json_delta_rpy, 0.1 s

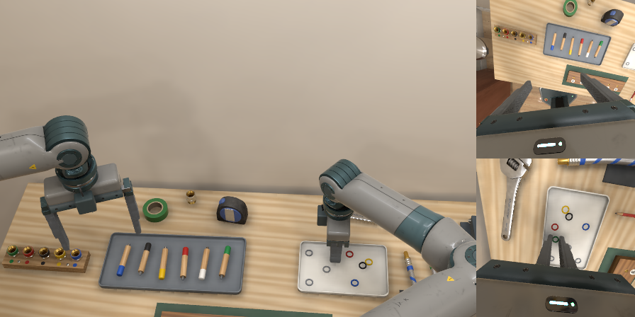R 515 -519 17, 0 0 -100, -94 34 0, 17. L 522 -35 277, 0 0 -100, 0 -100 0, 128. Camera -281 -185 1310, 66 -11 -74, -24 -97 -7

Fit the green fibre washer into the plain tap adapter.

{"right": {"grip": 0.10}}
